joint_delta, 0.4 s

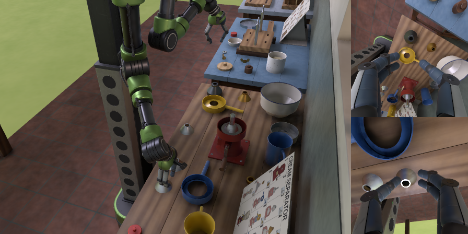R joints 55 -21 88 27 -98 40, 210 -317 87, 1 1 -100, -14 -99 -1, 34, tips 0 -26 145, 12 25 147, -12 25 147. L joints 74 -26 137 31 -86 131, 203 440 350, 0 0 -100, 94 34 0, 40, tips 0 29 146, 12 -28 146, -12 -28 146. Torso joints 816. Base. Camera 540 -1064 1041, -29 73 -62, 94 34 -3

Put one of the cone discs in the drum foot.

R661466524472495468500t500500500i500500500m500500500 L500500500500500500499t500500500i500500501m500500501 B500500500
